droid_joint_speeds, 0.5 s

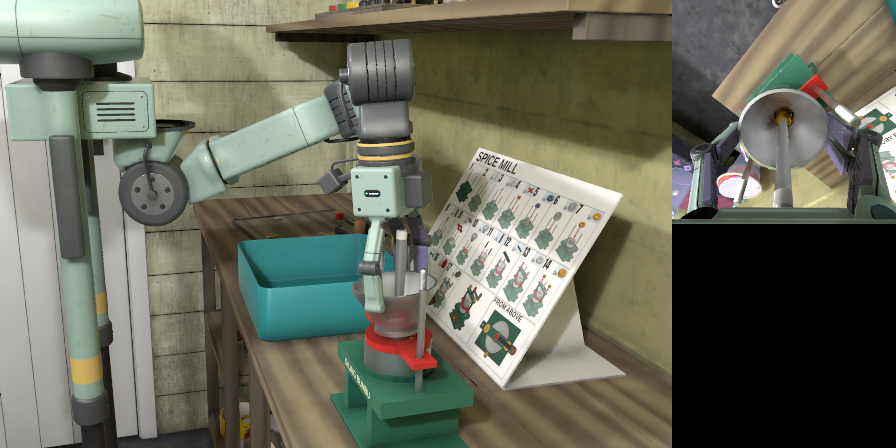R joints 10 112 79 96 -108 -96 -65, 473 -453 175, 8 -7 -99, 70 71 1, 97. Torso joints 597. Base. Camera 194 -1147 448, 28 93 -25, 96 -28 1

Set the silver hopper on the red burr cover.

[0.09, -0.04, 0.04, -0.19, -0.08, -0.10, 0.09, 0.27, 0.000, 0.000, 0.000, 0.000]
